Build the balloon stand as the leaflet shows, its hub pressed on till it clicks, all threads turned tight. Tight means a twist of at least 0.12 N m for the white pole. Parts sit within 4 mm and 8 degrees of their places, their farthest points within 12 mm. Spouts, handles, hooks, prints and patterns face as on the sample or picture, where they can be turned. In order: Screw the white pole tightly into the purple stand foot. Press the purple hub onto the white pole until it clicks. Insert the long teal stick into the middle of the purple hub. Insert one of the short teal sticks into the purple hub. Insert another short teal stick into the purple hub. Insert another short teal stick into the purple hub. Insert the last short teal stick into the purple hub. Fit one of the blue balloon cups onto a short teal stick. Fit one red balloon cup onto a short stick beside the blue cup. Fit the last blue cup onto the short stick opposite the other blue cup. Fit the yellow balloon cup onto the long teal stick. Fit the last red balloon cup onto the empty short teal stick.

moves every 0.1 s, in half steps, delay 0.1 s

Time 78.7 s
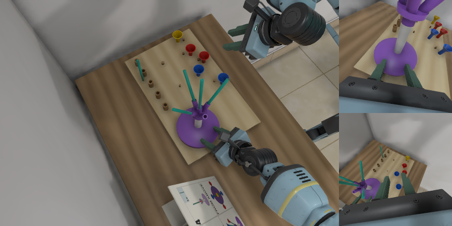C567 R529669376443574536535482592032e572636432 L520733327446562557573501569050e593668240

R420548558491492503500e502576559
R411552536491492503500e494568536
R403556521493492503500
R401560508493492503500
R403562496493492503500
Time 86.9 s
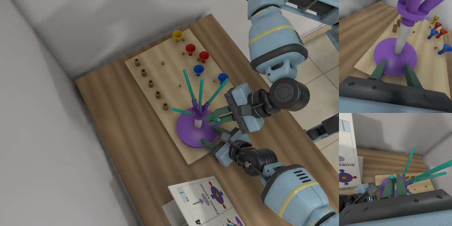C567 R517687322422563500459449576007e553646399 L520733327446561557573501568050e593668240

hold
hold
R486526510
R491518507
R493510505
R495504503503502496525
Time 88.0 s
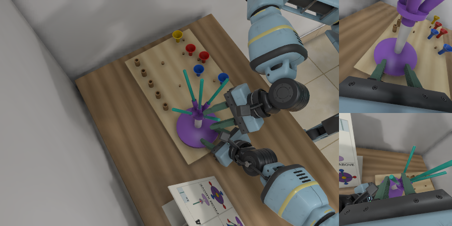C567 R517687323423564501459449576032e553645399 L520733327446562557573501568050e593668240

R528478501
R544486505499500496500
R555506511498500489530
R560528530496500485500e504502527
R563546549495498481500e506508550
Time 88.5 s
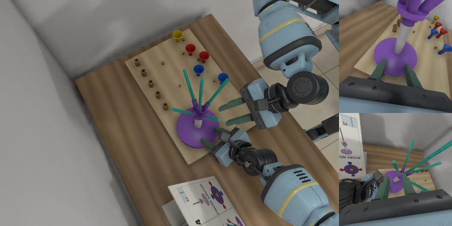C567 R529685324426567500457453577039e554643399 L520733327446562557573501568050e593668240

R550550567494498477500e508524572
R535550581494500475500e513538595
R520548588494500475500e525542607
R507544590494498475500
R499544593494498473500
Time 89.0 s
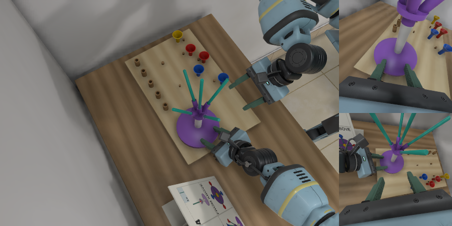C567 R540699348444583494446470578062e561653428 L520733327446562557573501568050e593668240

R495546592494500473500
R491548590494500473500
R492550586495498471500
R491554582493498470500
R490554573492498472500
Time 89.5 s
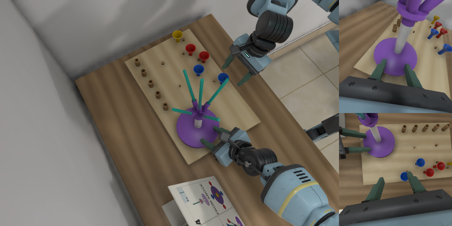C567 R539711370466593488439488579062e574665449 L520733327446562557573501568050e593668240

R494546552495498479500
R495536532498500486500
R496520513499500492500
hold
hold
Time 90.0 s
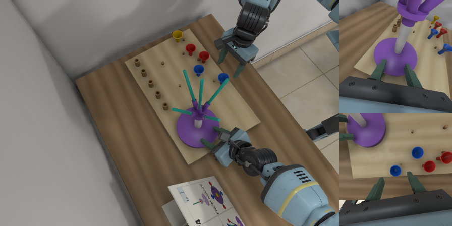C567 R538720380480597484438500578062e584672457 L520733327446562557573501568050e593668240

R490518496
R487536494
R485548491
R485550491e487502494
R487544494e491500494
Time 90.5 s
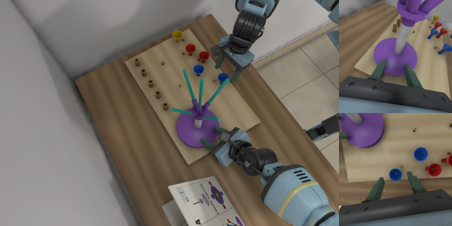C567 R536729378480597484438500578062e581673455 L520733327446562557573501568050e593668240

R491534494
R494522497
hold
hold
R498502500500502500465
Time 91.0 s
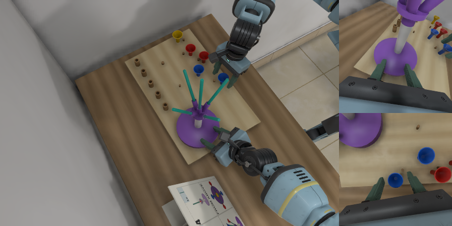C567 R535733378480597484438500578062e580673455 L520733327446562557573501568050e593668240

hold
hold
hold
hold
hold
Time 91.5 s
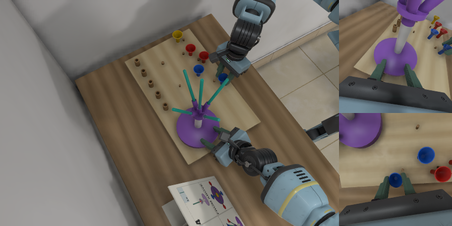C567 R535733378480597484439500579032e580673455 L520733327446562557573501568050e593668240

R496498499
R496482499498498502500
R496460497
R495434491499496508500
R497416481496492512500
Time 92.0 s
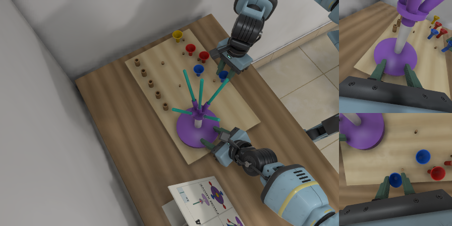C567 R535724377477596482437499578031e581672455 L520733327446562557573501568050e593668240

R506408479495488515500
R511406480495488515500
R513406480493488517500
R512408476493486517500e506472501
R506410466493486519500
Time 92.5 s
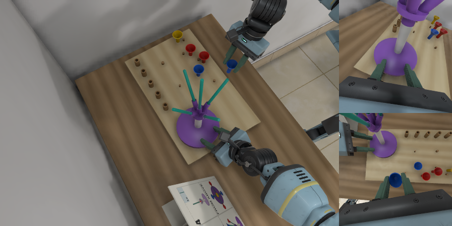C567 R539698371464590474429492570031e583666456 L520733327446562557573501568050e593668240

R497410455492486521500
R491414446492486521500
R485416441492484521500
R481424440492484521500
R479432442492486521500
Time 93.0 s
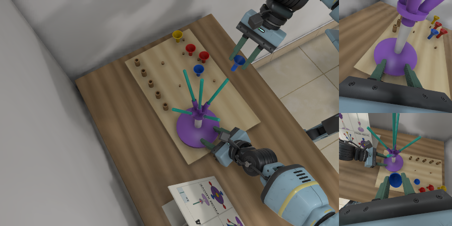C567 R537674356452579462422481560031e576657448 L520733327446562557573501568050e593668240

R480452452493488517500
R482472465494492513500
R487490482
R493498495500498502500
R496502499
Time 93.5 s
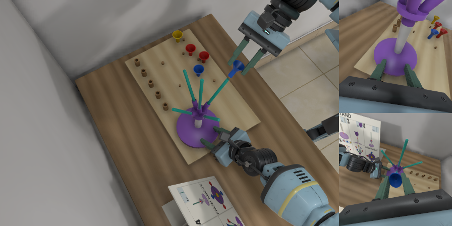C567 R534666348446572456421475556031e572654443 L520733327446562557573501568050e593668240

hold
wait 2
R492508499
R490514496
R490516496
R490514496
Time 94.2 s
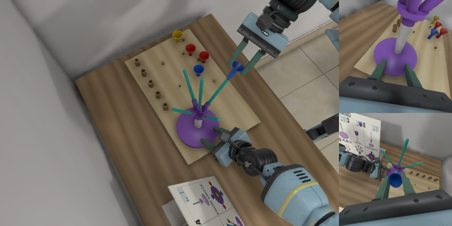C567 R534667347447572456421475556031e572654443 L520733327446562557573501568050e593668240

R490514498
R490512496
R492508499
hold
hold
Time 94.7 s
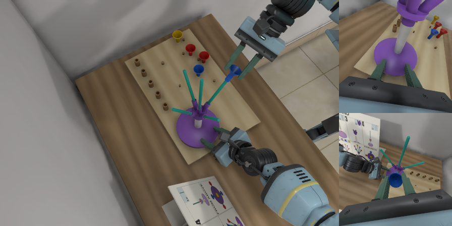C567 R533670347446572456421475556032e571655443 L520733327446562557573501568050e593668240

hold
R492508499
R490514496
R487520494
R485526493
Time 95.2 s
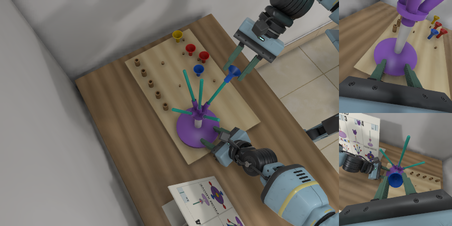C567 R532671346446572456421475556035e571656443 L520733327446562557573501568050e593668240

R483530493500500498500
R483528493
R487522496
hold
hold
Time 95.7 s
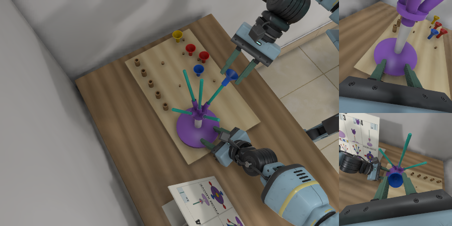C567 R531673346446571455421475556035e570657443 L520733327446562557573501568050e593668240

R492512499
R494506501501500496526
R496504501
hold
hold
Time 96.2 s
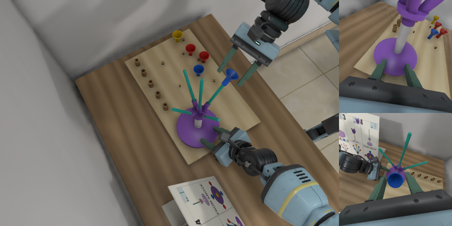C567 R531673346447572455420476556061e570657443 L520733327446562557573501568050e593668240

R498498502
R507486509
R515476521500502500500
R517482535500506498500
R514500549499514496500
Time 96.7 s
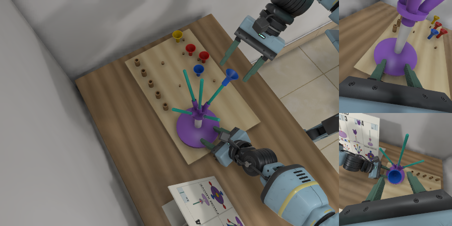C567 R534669349446572456421476557061e572656444 L520733327446562557573501568050e593668240

R507524570497524493500
R500542585495530491500
R495552590496532489500
R494556588496532489500
R490558587496534489500
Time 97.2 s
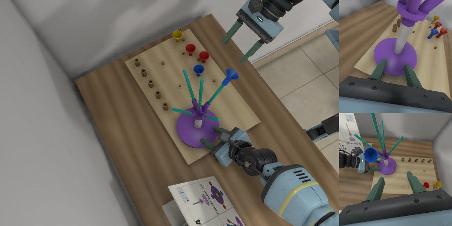C567 R535678370442575467436484575061e584664456 L520733327446562557573501568050e593668240

R484560587496534487500
R476562581498534488500
R470564574498534489500
R459568564496534489500
R450570555496534489500
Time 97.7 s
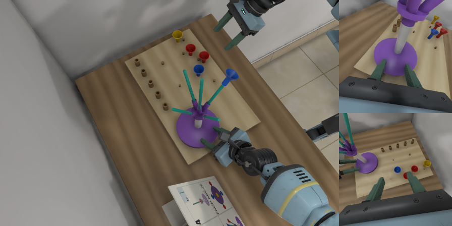C567 R529697394443581484465494594061e599674465 L520733327446562557573501568050e593668240

R447572550495534491500
R448572546495534491500
R454570547496532489500
R458566544497530491500
R470554536499524494500
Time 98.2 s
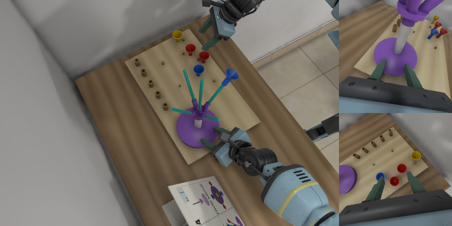C567 R517714406447585497493499600061e597675464 L520733327446562557573501568050e593668240

R480538521499516496500
R488520510498508498500
hold
hold
hold
hold
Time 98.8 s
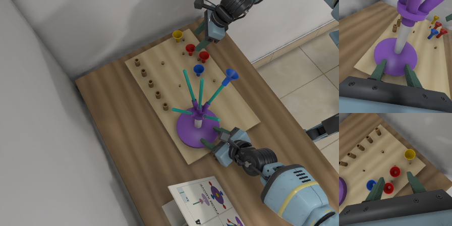C567 R514721410450586501503500600061e595676464 L520733327446562557573501568050e593668240

R488516498
R480532499500498498500
R474544500
R474548500
R476542498
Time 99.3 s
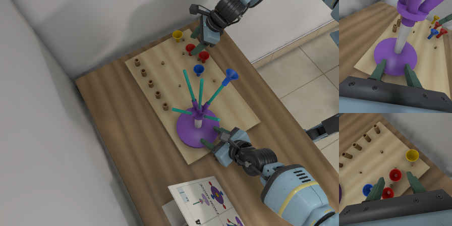C567 R510728410450587501503500600061e593676462 L520733327446562557573501568050e593668240

R480532501
R488518500
hold
hold
R498502502500500500466
hold
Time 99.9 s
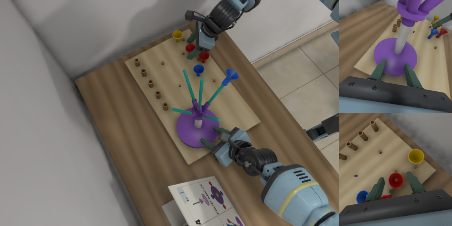C567 R507733410450587501503500600061e590677461 L520733327446562557573501568050e593668240

hold
hold
R496500499
R496484497498500498500
R495462491496498497500
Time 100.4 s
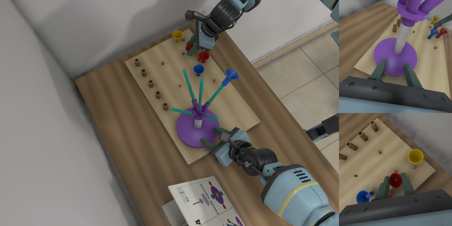C567 R507732410450587501503500600032e590677461 L520733327446562557573501568050e593668240

R490442474492496497500
R485432455488492496500
R480424446487490496500
R481420444485490493500
R483418444485490493500
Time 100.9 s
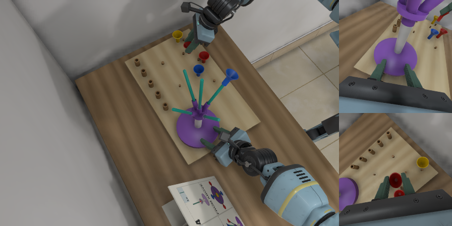C567 R504716401453588491497508600032e586675459 L520733327446562557573501568050e593668240

R482420446485490493500e468474474 Le496504510
R482422446483488493500
R485420443483488495500
R486424437483488495500
R485428433481488493500
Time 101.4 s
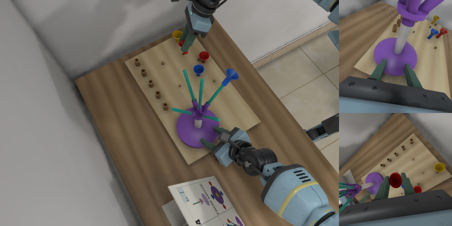C567 R501693386460587473488524596032e576668451 L520733327446562557573501568050e593668240

R485430431481486493500
R485432429481486493500
R485436429481488493500e465470452
R487442433483490495500
R491458446487490496500
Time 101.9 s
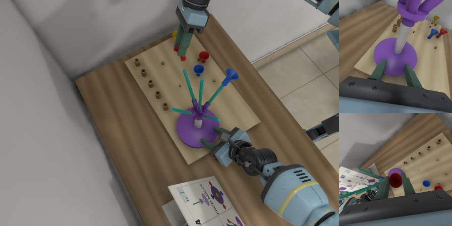C567 R498671365471582451478544587032e564660436 L520733327446562557573501568050e593668240

R492478462490492496500
R493492481
R495500495498500500500
hold
hold
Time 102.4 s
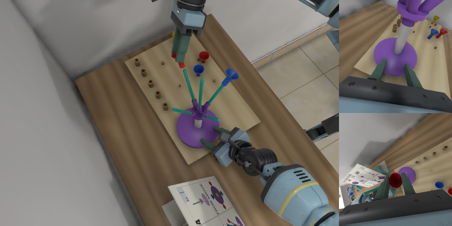C567 R497666358475580445475549583032e562659432 L520733327446562557573501568050e593668240

hold
hold
hold
R496504501
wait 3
R498508498
R501514494
R501516494
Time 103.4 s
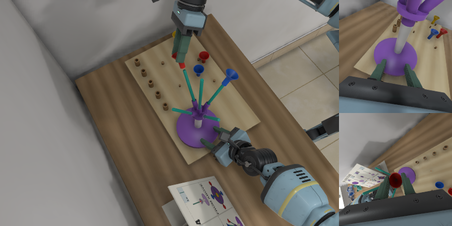C567 R498667357474580445475549583032e562660433 L520733327446562557573501568050e593668240

R501514494
R499514494500500500500
R499512496
R498508498
hold
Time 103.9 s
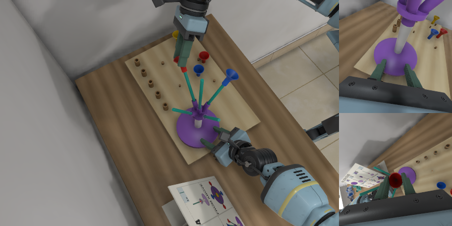C567 R499669356474580445475549583033e562661434 L520733327446562557573501568050e593668240

R496506499500500500500
R496506499500500500504
R496504499
R496504499
R497508495500500500490
R499514494
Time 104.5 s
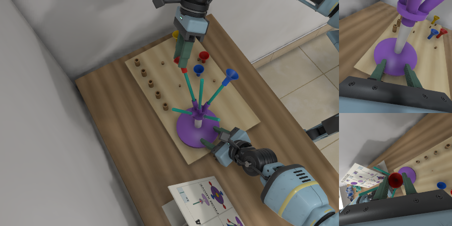C567 R499670356474579445474549583036e562661434 L520733327446562557573501568050e593668240

R499520492
R500524490
R500526490502500500500
R500526490
R500524490
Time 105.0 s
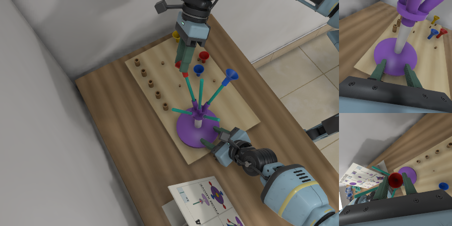C567 R499673355472579445474549584036e563662435 L520733327446562557573501568050e593668240

hold
hold
R497514493
R496506497503498496525
R496506499
